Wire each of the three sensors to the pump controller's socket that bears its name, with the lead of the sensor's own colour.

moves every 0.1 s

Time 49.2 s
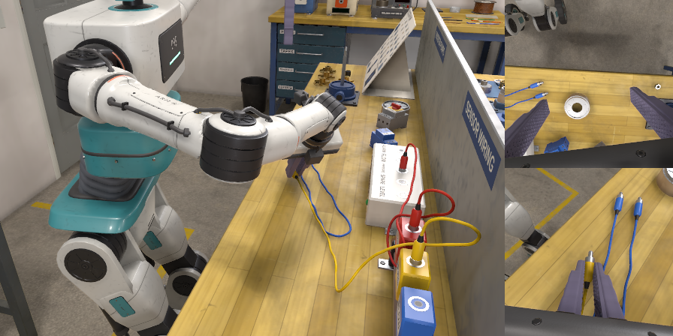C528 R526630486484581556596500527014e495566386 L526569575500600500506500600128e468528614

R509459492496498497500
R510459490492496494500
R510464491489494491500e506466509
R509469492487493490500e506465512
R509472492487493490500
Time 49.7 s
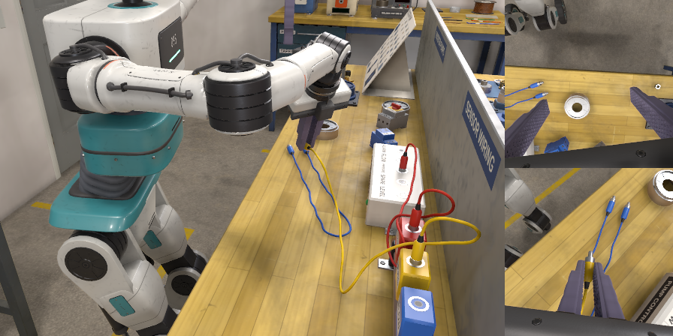C528 R532609481493592539592491537014e497549389 L526569575500600500506500600128e467527615

R511474490487493490500
R512474489487493489500
R512476489487493489500
R513477488487493490500
R516478486487493490500
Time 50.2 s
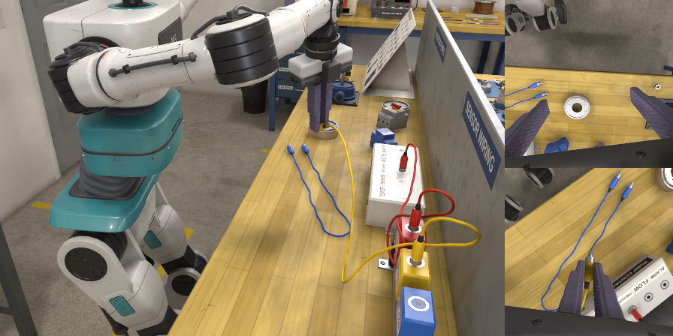C528 R539595475509598516584484553014e498535397 L526569575500600500506500600128e467527615

R517480486487493489500
R517483484487493489500
R519485483487493489500
R520488482487493489500
R521491481487493490500
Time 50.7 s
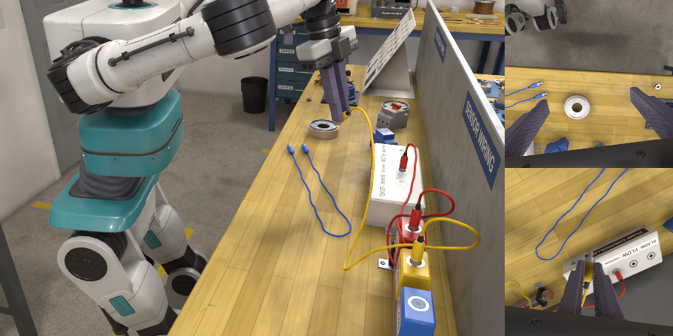C528 R550587465529595494571482568014e497526401 L526569575500600500506500600128e467527615

R521494480487494490500
R522496480488494489500e496491502
R522499481487493489500
R522501481487493489500
R522504481487493489500
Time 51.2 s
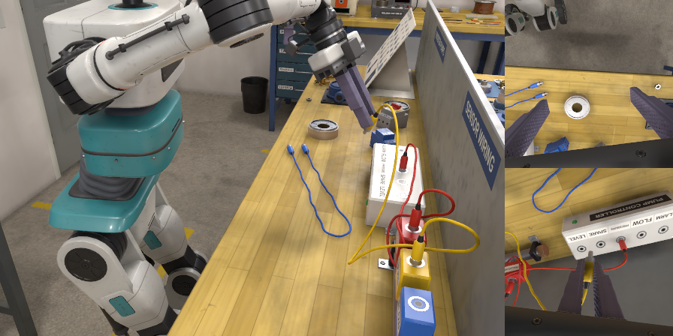C528 R562586455550583477558487580014e496523403 L526569575500600500506500600128e467528615

R522506480487493489500
R521509482488493490500
R521513482488493490500
R521519483487493489500
R520525485488494489500
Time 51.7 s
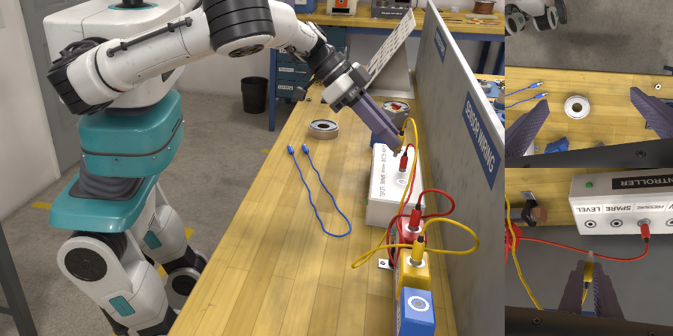C528 R574594445569564467545497589014e497526402 L526569575500600500506500600128e467528615

R516531489492496493500
R511533494495497496500
R507527497
R503518498
R501508499
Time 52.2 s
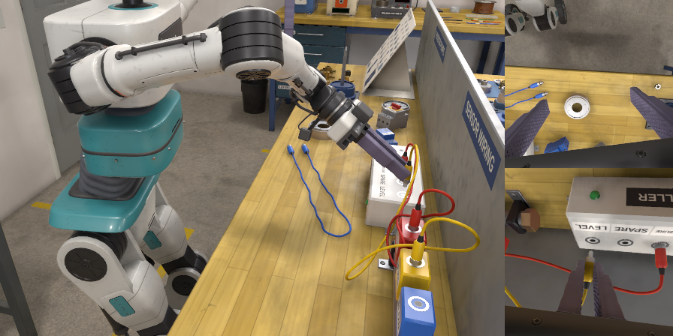C528 R579608442574558466542500591014e501535404 L526569575500600500506500600128e467528615

R500502500
hold
hold
R499506500
R499511501
R500511501499500500500
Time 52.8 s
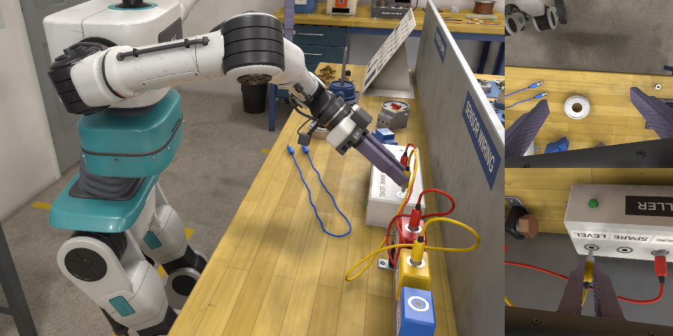C528 R579611442574558466542500591014e502536404 L526569575500600500506500600128e467528615

R500509500
R500510499
R500510499
R499511500501500501500
R498512499501500503500
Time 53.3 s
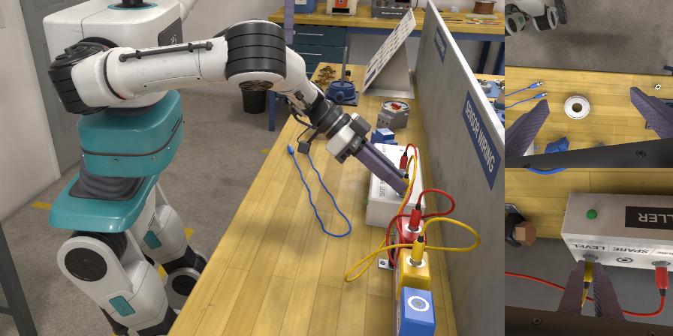C528 R579615442574558466542500591014e503539405 L526569575500600500506500600128e467528615

R498511499
hold
hold
R499504500500500501500
R500501500500500500500
R500500500
